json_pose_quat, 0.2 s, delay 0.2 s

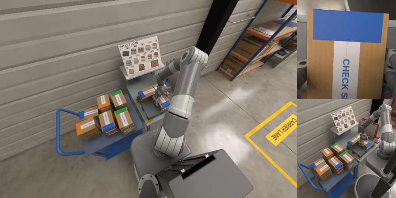R 474 -239 131, -26 -1 -97, -5 100 1, 112, tips 0 -70 176, 30 65 178, 0 65 178, -30 65 179. Base. Camera 5 126 1000, 51 -23 -82, -42 -91 0
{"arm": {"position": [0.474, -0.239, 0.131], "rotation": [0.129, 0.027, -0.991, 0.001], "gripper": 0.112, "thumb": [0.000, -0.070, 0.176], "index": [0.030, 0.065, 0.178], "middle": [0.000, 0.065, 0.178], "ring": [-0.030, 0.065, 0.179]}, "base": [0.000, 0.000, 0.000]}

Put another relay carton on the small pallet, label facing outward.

{"arm": {"rotation": [0.129, 0.026, -0.991, 0.003], "gripper": 0.124, "thumb": [0.000, -0.077, 0.176], "index": [0.030, 0.073, 0.178], "middle": [0.000, 0.073, 0.178], "ring": [-0.030, 0.072, 0.179]}}
